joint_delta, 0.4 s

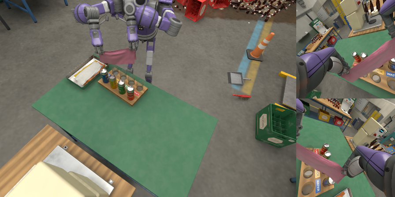R joints 116 44 -63 95 -104 86 -153, 570 -154 318, 0 -1 -100, 93 38 -1, 0, tips 15 37 125, 17 51 126, 4 50 126, -13 47 122. L joints 127 20 -75 106 68 -115 98, 489 21 318, 1 1 -100, -92 -38 -2, 0, tips 14 -44 125, 22 -55 127, 4 -54 125, -12 -47 122. Torso joints 443. Base. Camera 1304 231 1035, -53 -4 -85, -17 98 6

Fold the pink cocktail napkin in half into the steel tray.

R500499500498500499499501t502523491i502485494m500494497r500500500 L500500499498499501499500t503474489i498517493m501506497r500500500 B477444519
